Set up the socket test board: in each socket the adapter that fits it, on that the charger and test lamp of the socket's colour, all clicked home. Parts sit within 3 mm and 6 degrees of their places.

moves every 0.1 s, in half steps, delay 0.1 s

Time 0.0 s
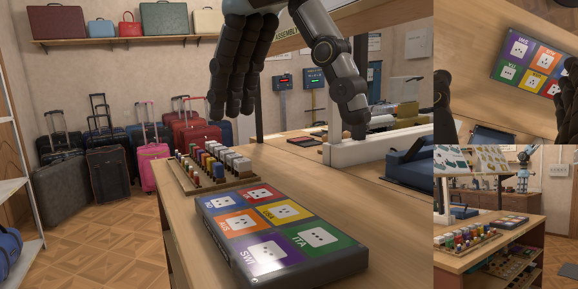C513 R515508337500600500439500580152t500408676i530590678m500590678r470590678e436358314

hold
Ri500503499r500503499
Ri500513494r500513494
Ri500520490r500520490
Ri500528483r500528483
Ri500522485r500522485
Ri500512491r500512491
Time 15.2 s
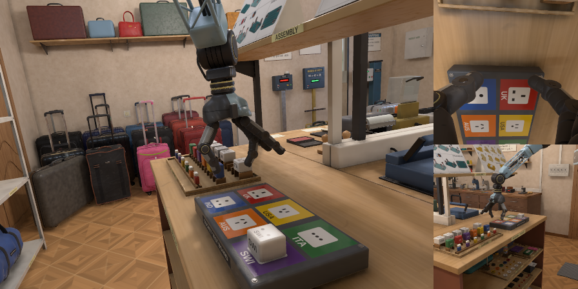C513 R501550423504600501595496530065t500455675i530622659m500543678r470625657e461408341

R485500615
R485500615
R487498616
R487498616
R485500615e504526587
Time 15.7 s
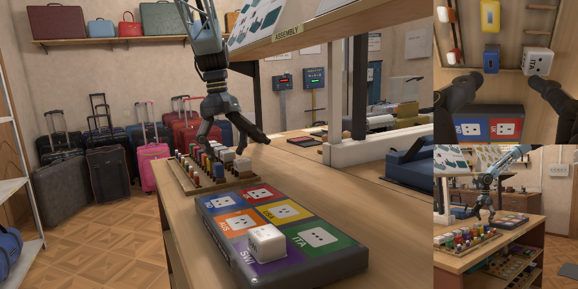C513 R498550453504600501595496530065t500455675i530622659m500543678r470625657e466412364

R485500615
R487498616
R487498616
R487498616
R485498615
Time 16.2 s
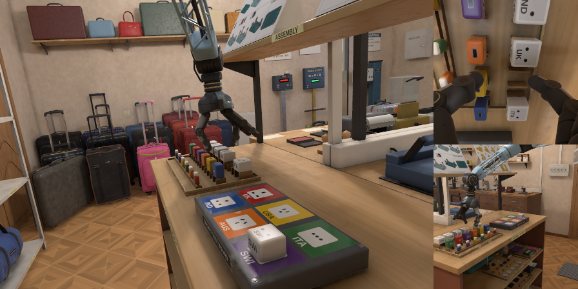C513 R494550487504600501595496530065t500455675i530622659m500543678r470625657e465419395

R486500614
R486498614
R487500607
R488504597500500500500
R494512566
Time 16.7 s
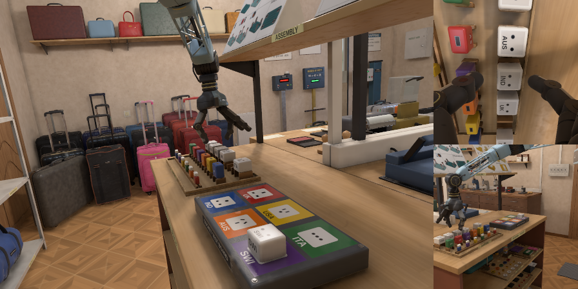C513 R491550516504600500595496530065t500455675i530622659m500543678r470625657e458426420

R496518536
R499512511
R499504502
hold
hold
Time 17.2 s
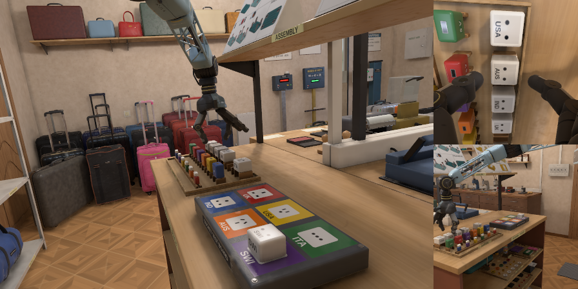C513 R490552523504600500595496530065t500455675i530622659m500543678r470625657e455429426

hold
hold
R501510498t500503500i500502498m500497500
R500522500t500505500m500495500
R498532499
R498534499t500505500i500503497m500495500
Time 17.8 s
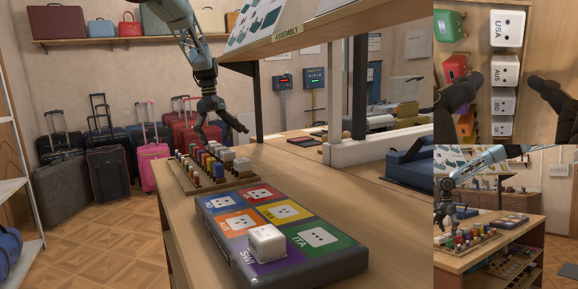C513 R490555523504600501595496530061t500457675i530622660m500541678r470625657e455431426

R500530500t500504500m500496500
R500524500t500504500m500496500
Rt500504500m500496500
R500504500t500504500m500496500
Rt500504500m500496500
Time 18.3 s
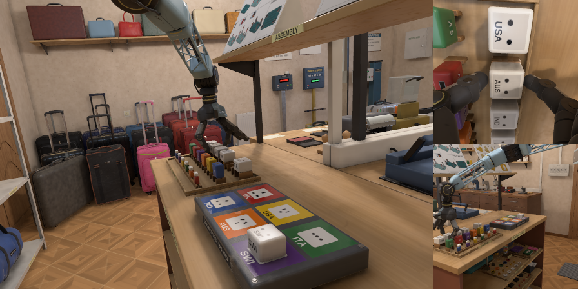C513 R490562523504600500595496530048t500463676i530621660m500535678r470625657e453436427

R500498500t500504500m500496500
R500486500t500504500m500496500
R500470500t500507498i500503497m500489497r500498501
R500442496t500522493i500500499m500465487r500495504
R500424487t500536484i500496503m500447471r500493506
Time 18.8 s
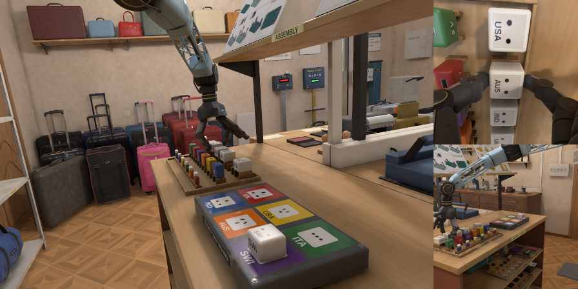C513 R490558523504600501595496530041t500467676i530620661m500531678r470623658e455431426

R505420458t500540482i500494505m500443467r500492506
R507436423t500541481i500495504m500443466r500492506
R511460398i500496503r500492506
R511482389i500496502r500492505e530468394
R510496386i500497502r500492505e525480396
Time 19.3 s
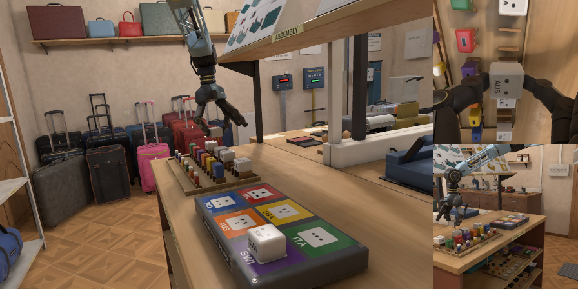C513 R491542509505600501595495530038t500468675i530612668m500530677r470614666e462418410

R508502385i500498501r500492505
R511502385i500495503r500492505
R510504386i500495503r500492505
R510504386i500495503r500492504
R510506386
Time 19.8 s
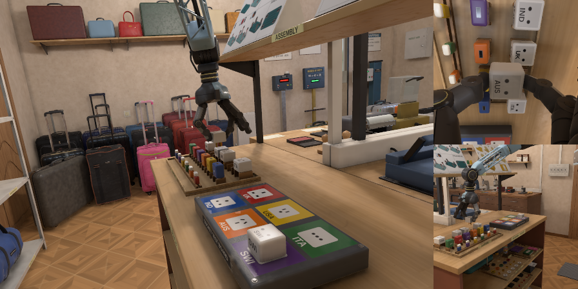C513 R493542480505600501595495530038t500468675i530605672m500530677r470601673e466412384

R510504386
R510502386i500498501r500497501e494486405
R509504388
R511504389
R509504388i500498501
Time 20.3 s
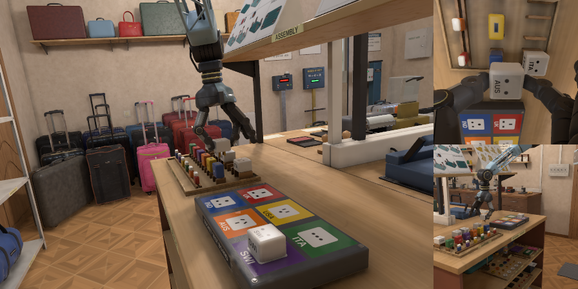C513 R495543450504600501595496530038t500468675i530602674m500530677r470595676e465407359

R510502386
R510502386e477488412
R509502388e474494413
R509504388
R509504388
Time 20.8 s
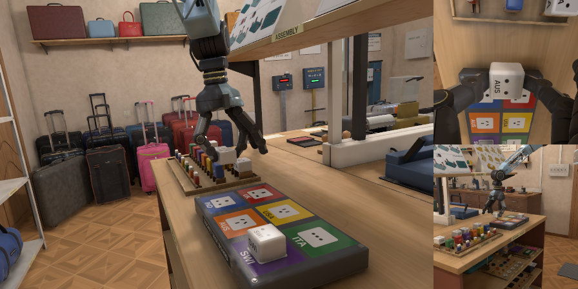C513 R498544418504600501595496530038t500469675i530600674m500530677r470594676e458403333

R510504386
R511502387
R509502388e461496425
R508506390e459498426
R508514399
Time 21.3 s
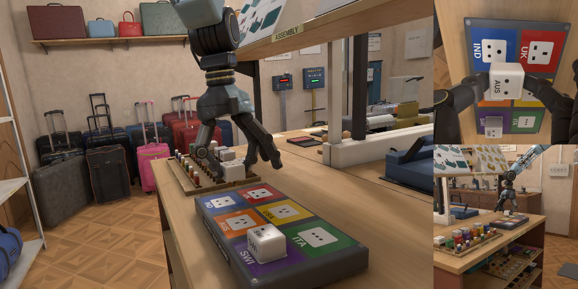C513 R500545391504600501595496530038t500469675i530600674m500530677r470594676e451400317

R508524412
R504530446
R502528474
R501516494
R502504501
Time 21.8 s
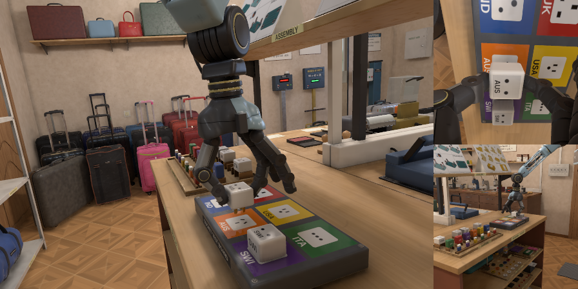C513 R501551373504600501595496530038t500469674i530600674m500530677r470594676e445403307

hold
hold
R500504500
R498508499501498498500
R498514499
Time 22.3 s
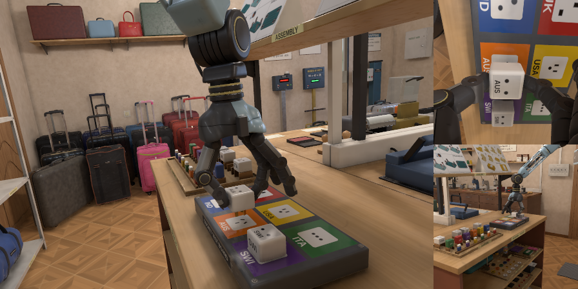C513 R501552373504600501595496530038t500469674i530600674m500530677r470594676e445404307

R498516499
R500520500
R500522500
R500522500
R500520500
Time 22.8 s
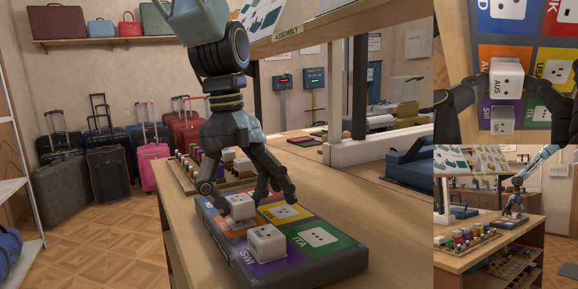C513 R501557373504600501595495531037t500469674i530600674m500530677r470594676e446407308

R500524500
R500526500e501524498
R500528500t500538483i500499500m500442466
R500532500
R500528500i500498500
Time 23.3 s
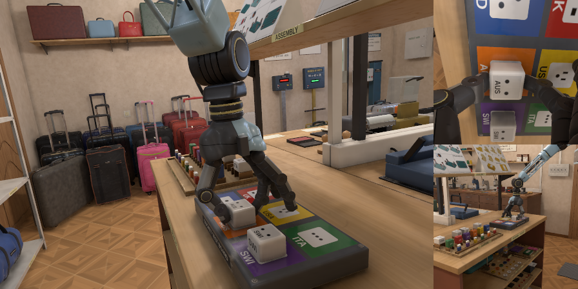C513 R501561373505600501595495531037t500469674i530599675m500530676r470594676e446411308

R500524500i500497501m500443467
R500516500i500496502
R500506500
R500500500
R500498500
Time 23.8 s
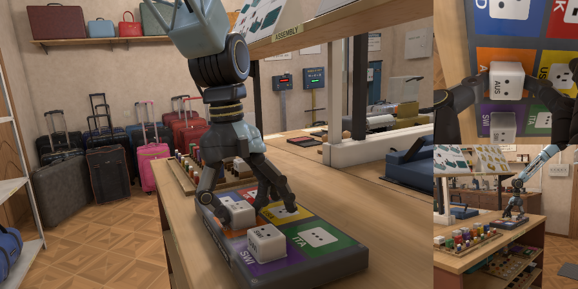C513 R501560373505600501595495531037t500469674i530595676m500530677r470594676e446410308

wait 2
R500500500t500521493m500468488
Rt500501500m500499500
R500490500t500499500m500500501
R500474504
R500452518t500500499m500499499
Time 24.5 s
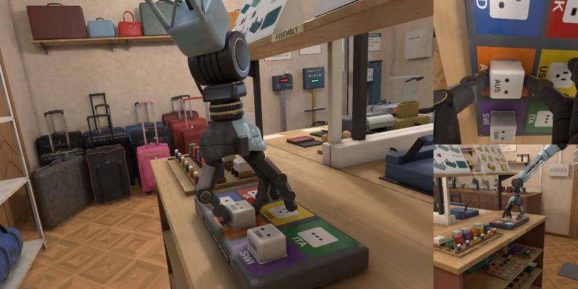C513 R501558373505600501595495531043t500466675i530595677m500532678r470594676e446408308

R496440538t500501499m500500499
R496456572t500497499i500502499m500504499r500502499e518478531
R495482600t500491501i500516491m500509501r500515492e530502551
R495498614t500489501i500519489m500511501r500520489
R495498614i500519488r500518490
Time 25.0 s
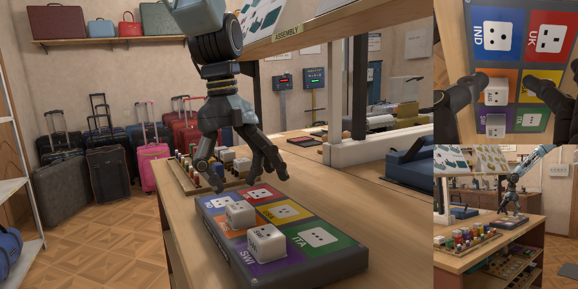C513 R501550389505600501595495531052t500462675i530603673m500537678r470602673e449403314

R492500615t500495501i500515489r500515490
R492500615i500512491r500511491e535518578
R493500613r500508493e530520575
R493500613t500499500e528516579
R493498613i500501499e527518585
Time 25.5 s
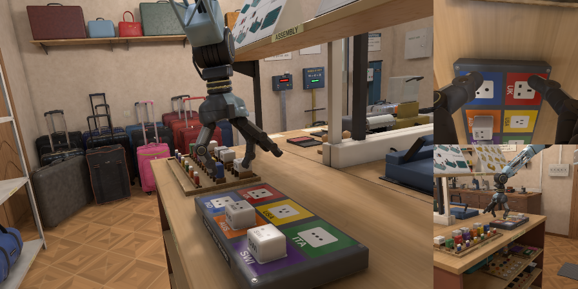C513 R499550421504600501595496531065t500455676i530624658m500543678r470623658e460408338

R495496614e523516583
R493502613r500501499
R493500613i500502498
R493500613
R493500613
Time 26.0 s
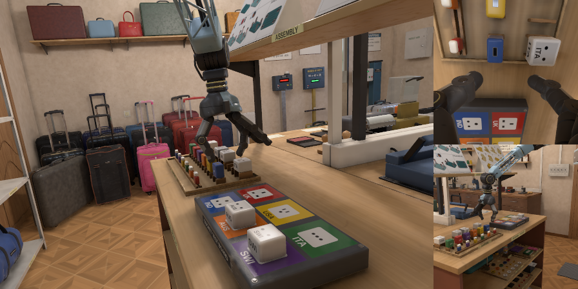C513 R498549451504600501595496531065t500454676i530623659m500543678r470624657e466412362

R493500613e506526590
R493498613500502500500
R493498613
R493498613
R493498613
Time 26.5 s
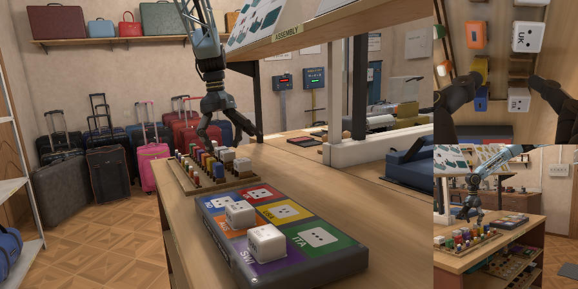C513 R496549477504600500595496530065t500454676i530623659m500543678r470625657e466417381

R494500611
R493504604
R495506591
R497512561
R497516532
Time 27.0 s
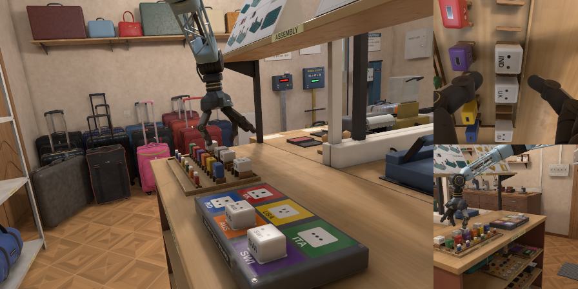C513 R495550504504600500595496530065t500454676i530623659m500543678r470625657e463424406

R501512512
hold
hold
hold
R501510498t500503500i500502498m500497500
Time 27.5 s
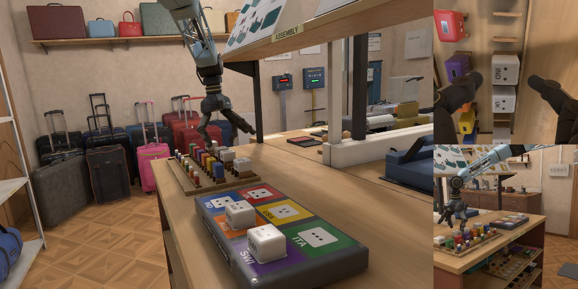C513 R495552506504600501595496530065t500454676i530623659m500543678r470625657e461426410

R500522500t500505500m500495500
R500534500
R500536500t500505500m500495500
R500530500t500505500m500495500
R500522500t500505500m500495500
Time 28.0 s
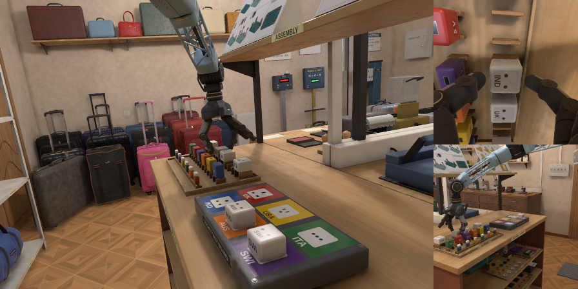C513 R495559506504600500595496530055t500459676i530622660m500538678r470625657e460430412

R499512502t500505500m500495500
R499506502t500505500m500495500
R500500500t500505500m500495500
R500498500t500505500m500495500
R500486500t500507498i500502498m500488497r500499501
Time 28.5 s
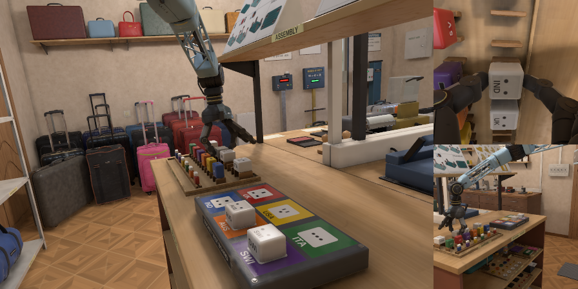C513 R495562506504600501595496530043t500465676i530622660m500532678r470625657e459433413

R500472500t500523492i500499500m500465486r500495505
R500446496t500537484i500496503m500446470r500493506
R499426488t500540481i500493505m500442465r500493506
R501422462t500541481i500494504m500442465r500492506e520442445
R499434430i500496503r500492506e523448418
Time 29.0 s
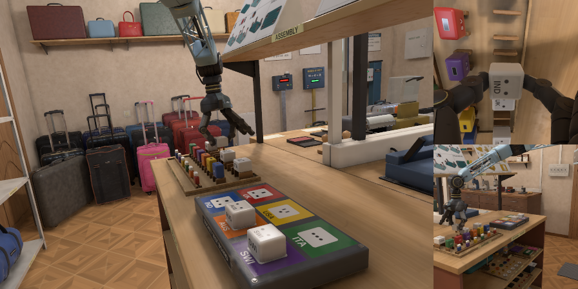C513 R495548504505600501595495530038t500468675i530609669m500530678r470617663e463422406

R498456405r500492506e521454403
R501476395i500501499r500492505
R499494390r500492505
R499502390r500493504
R499502390r500493504
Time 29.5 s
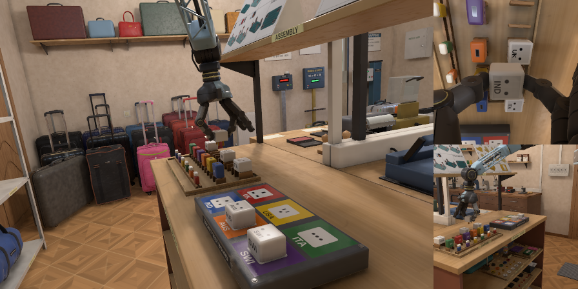C513 R494542477505600501595495530038t500468675i530604673m500530678r470605672e466412381

R499502390
R499502390r500495502
R501500391
R499502390i500505497r500497501e487486404
R499504390r500496502
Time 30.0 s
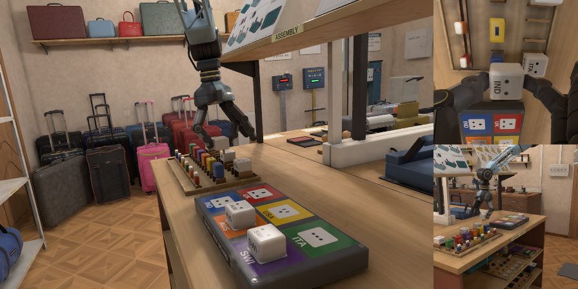C513 R494542451505600501595495530038t500468675i530603673m500530678r470598675e466407362

R499502390
R500500393
R498502392
R499504390499500502500e471486414
R499506390e469490415
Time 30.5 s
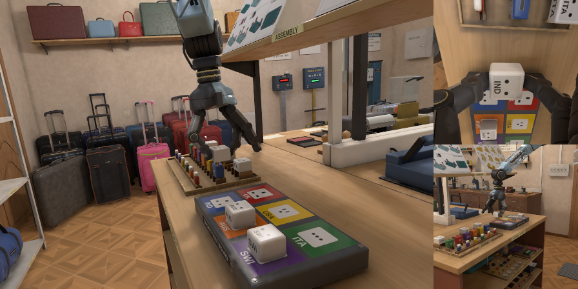C513 R494543420504600501595495530038t500468675i530608671m500530678r470594677e459401335

R500512393e468494421
R498524405
R499536426
R500538455
R501530480
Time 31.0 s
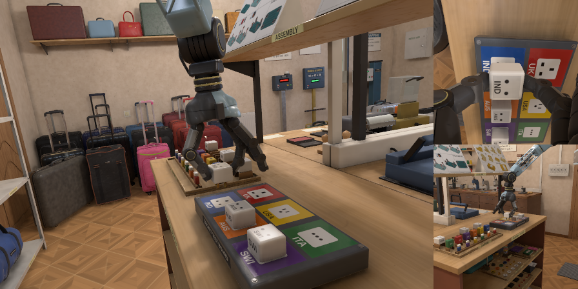C513 R493550398504600501595496530038t500468675i530608671m500530678r470594677e453403320

R499516497
hold
hold
hold
R500504500
R500508500499500497500
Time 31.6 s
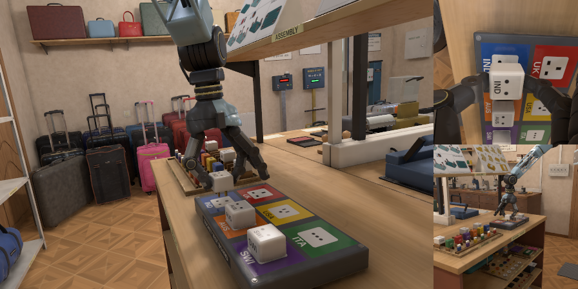C513 R493552398504600501595496530038t500468675i530608671m500530678r470594677e453405321

R500514500
R500518500
R500520500
R500520500e498520495
R500520500e498520495
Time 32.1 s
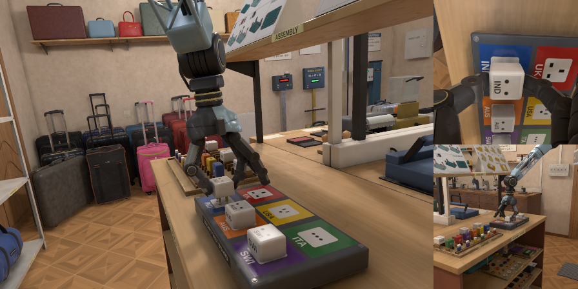C513 R493556398505600501595495530038t500468675i530608671m500530678r470594677e454407322

R500522500e503516499
R500522500
R500528500
R501528498t500539483m500441464
R501532498
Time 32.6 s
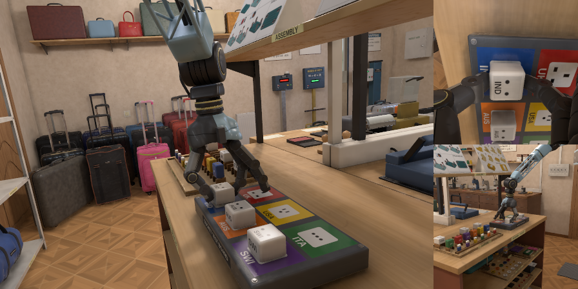C513 R493560398505600501595495530038t500469674i530608670m500530677r470594677e454411323

R501526498t500539482m500442466
R501524498500500500500
R501516498
R500504500
R500500500
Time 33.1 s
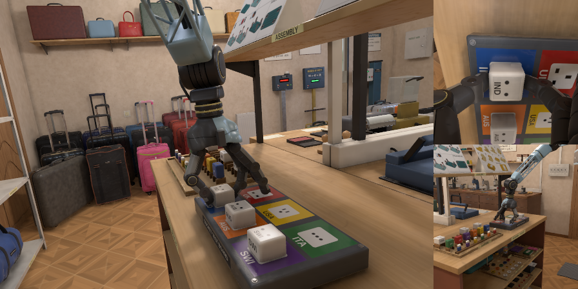C513 R493561398505600501595495530038t500468674i530608670m500530677r470594677e454411322

R500498500
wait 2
R500500500t500521493m500467488
Rt500501500m500499500
R500488500t500499500m500500501
R502474501e496484491
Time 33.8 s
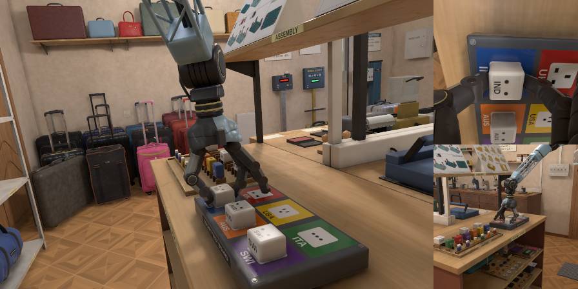C513 R493560398505600501595495530040t500467675i530608670m500530677r470594677e454410323

R504448511t500500499m500499499e497468496
R507432526t500500499m500500499e499458502
R518448563t500497499i500501499m500504499r500502499
R525478593t500491501i500508494m500510501r500516491
R530498611t500489501i500511492m500511500r500517491
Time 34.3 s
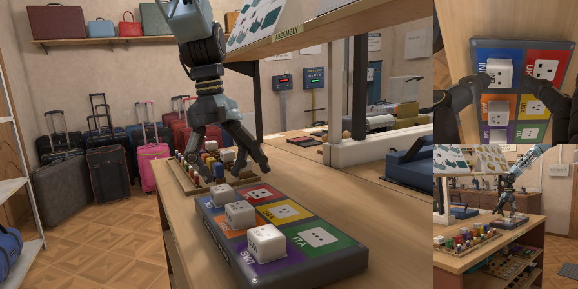C513 R495549403505600501595494530044t500465674i530608671m500532677r470595677e455404324

R531502612t500492501i500511492m500508500r500517490
R530502611i500507495m500505500r500516489
R530500611500500500500i500505496r500513490e524534586
R530502611i500506495r500509492
R531504609i500506495r500504496
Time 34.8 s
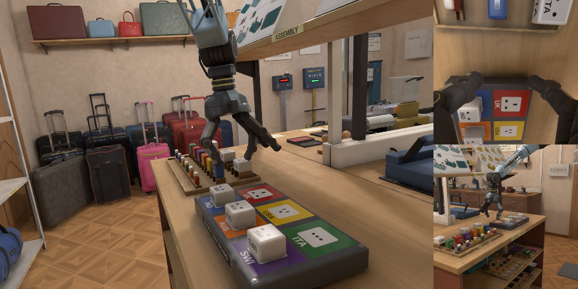C513 R503549432504600500595496530064t500455675i530618663m500543678r470620661e463410348

R529504604i500505495r500503497
R523508592r500503497
R518512563503500499500i500502498r500503497
R509518531i500505496r500503497
R504512509r500503497
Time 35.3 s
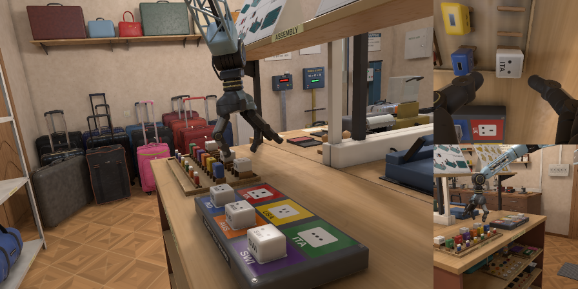C513 R510551457503600501595496530065t500455675i530621661m500543678r470619662e466419370

Ri500503497r500503497
hold
Rr500507494
hold
Rr500508493
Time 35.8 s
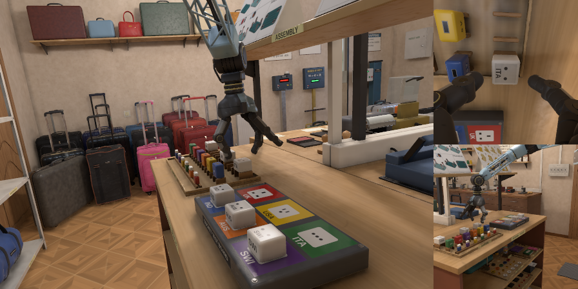C513 R511552458504600501595496530065t500455675i530624657m500543678r470620661e466419370

R500506500t500503500m500497500r500503497
R500516500t500505500m500495500
R500528500
R500536500t500505500m500495500
R502534501t500504500m500495500
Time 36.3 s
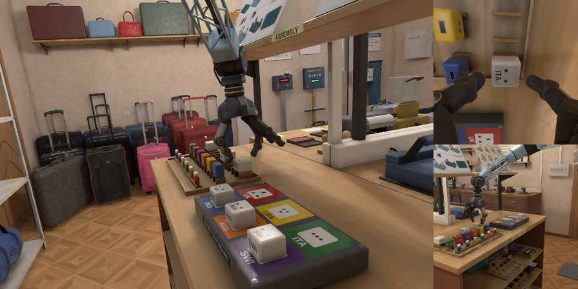C513 R511555458504600501595496530058t500458675i530625657m500540678r470625657e466422371

R500528500t500504500m500495500
R500518500t500504500m500495500
R500508500t500504500m500495500
Rt500504500m500495500
Rt500504500m500495500
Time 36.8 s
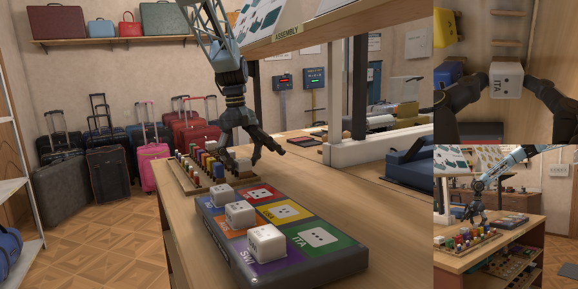C513 R511562458504600501595496530046t500464676i530625657m500533678r470625657e466426373

R500492500t500501500m500499500
R500482500t500515496i500496503m500476492r500496503
R502460496t500530489i500493506m500455479r500493506
R502438487t500541481i500492506m500443465r500493506
R507436463i500492506m500444466r500492506e500456455
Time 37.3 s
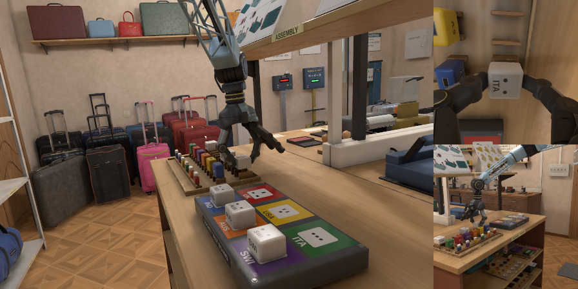C513 R511556458504600501595495530039t500467675i530620661m500529677r470620661e466420370

R514458427t500541481i500492506m500443466r500492506e496472431
R521484399t500540482i500492505r500492506
R523496391i500492505r500492505
R523496391i500492505r500492505
R521500390i500492505r500492505
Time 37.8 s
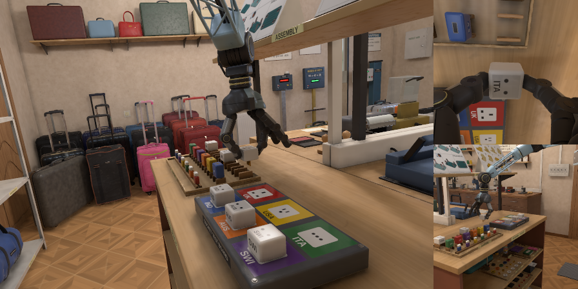C513 R515548436504600502595495530038t500468675i530608669m500529677r470608669e464414350

R523500391499500502500i500492505r500492505
R523500391i500491504r500492504
R522500393
R522498393i500495502
R522498393r500497501
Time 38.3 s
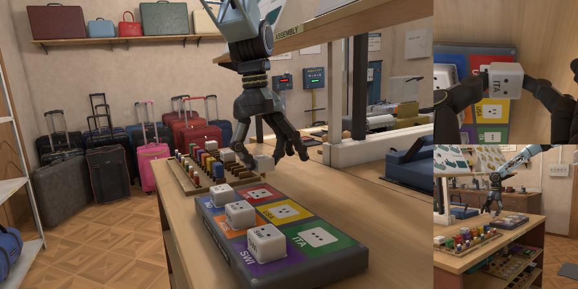C513 R520548411504600501595496530038t500468675i530596675m500529677r470598675e459413335

R523500391e475504434
R523500391e471508437
R523500391
R522500393
R522496393
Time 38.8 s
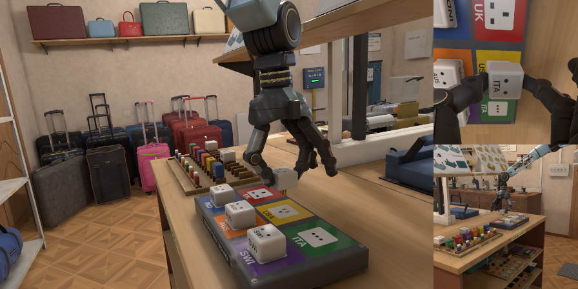C513 R526548382504600501595496530038t500468675i530595676m500529677r470595676e452413319

R520500396
R520504405
R516512428
R509518460
R502518483498500499500
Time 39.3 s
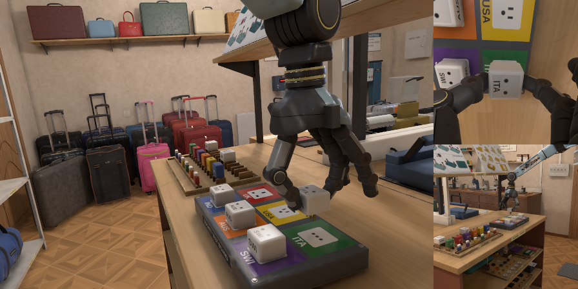C513 R531549357504600502595496530037t500468675i530595676m500529677r470595676e446416308

hold
hold
R500498500
hold
R502502501
R505506503501500498500
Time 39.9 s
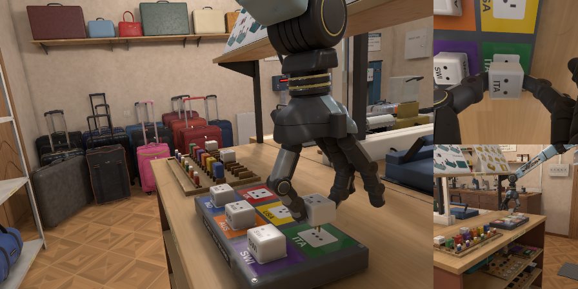C513 R532552355504600501595496530037t500468675i530595676m500529677r470595676e446417308

R505510503
R502516501
R500520500
R500522500
R500520500
